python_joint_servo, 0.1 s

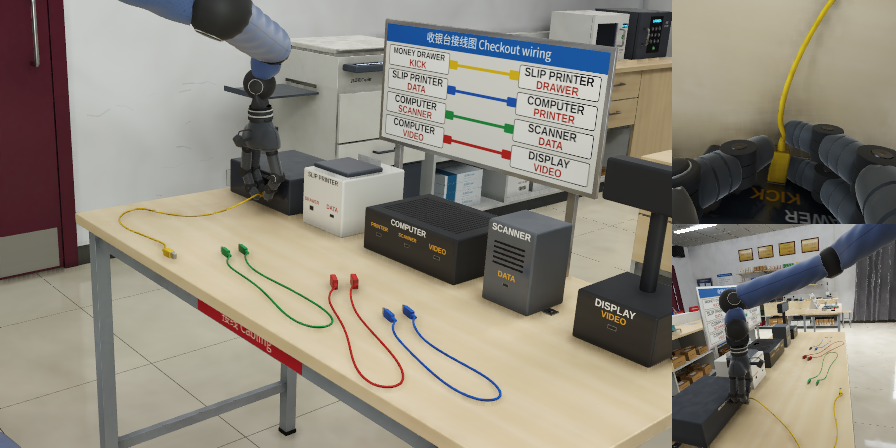R joints 61 52 -80 90 -73 -20 35, 744 -408 851, 6 0 -100, 2 100 0, 6, tips 0 -18 176, 15 8 178, -15 12 177. Torso joints 890. Base. Camera -625 -1896 1426, 70 64 -31, 68 -73 4
arm.servo_j([1.058, 0.916, -1.403, 1.576, -1.270, -0.341, 0.602])
arm.gripper.move(0.006)
arm.move_thumb(0.000, -0.018, 0.176)
arm.move_index(0.015, 0.008, 0.178)
arm.move_middle(-0.015, 0.012, 0.177)
torso.move(0.890)
base.move(0.000, 0.000, 0.000)

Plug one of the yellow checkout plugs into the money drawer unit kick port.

arm.servo_j([1.060, 0.909, -1.401, 1.556, -1.259, -0.341, 0.585])
arm.gripper.move(0.000)
arm.move_thumb(0.000, 0.002, 0.168)
arm.move_index(0.015, -0.008, 0.171)
arm.move_middle(-0.015, -0.002, 0.172)
